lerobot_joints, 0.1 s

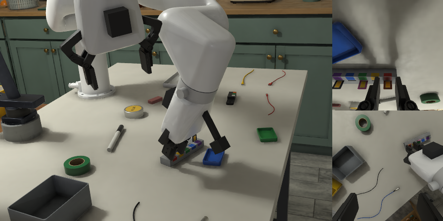R joints 43 -26 -27 136 -5 65 -111, 412 -227 1075, 1 13 -99, 75 65 9, 89. L joints 47 55 -6 63 12 87 14, 458 -90 869, -38 18 -90, -43 -90 0, 25. Camera 697 -842 1276, -30 88 -38, 95 29 -7
{"right_j1.pos": 43.3, "right_j2.pos": -25.9, "right_j3.pos": -27.2, "right_j4.pos": 135.5, "right_j5.pos": -4.8, "right_j6.pos": 65.1, "right_j7.pos": -111.1, "right_grip.pos": 100, "left_j1.pos": 47.2, "left_j2.pos": 54.8, "left_j3.pos": -6.5, "left_j4.pos": 63.2, "left_j5.pos": 12.3, "left_j6.pos": 86.8, "left_j7.pos": 13.6, "left_grip.pos": 28}

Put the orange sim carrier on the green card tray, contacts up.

{"right_j1.pos": 43.2, "right_j2.pos": -25.9, "right_j3.pos": -27.2, "right_j4.pos": 135.5, "right_j5.pos": -4.8, "right_j6.pos": 65.1, "right_j7.pos": -111.1, "right_grip.pos": 100, "left_j1.pos": 47.2, "left_j2.pos": 54.8, "left_j3.pos": -6.4, "left_j4.pos": 63.7, "left_j5.pos": 12.3, "left_j6.pos": 86.0, "left_j7.pos": 13.5, "left_grip.pos": 27}
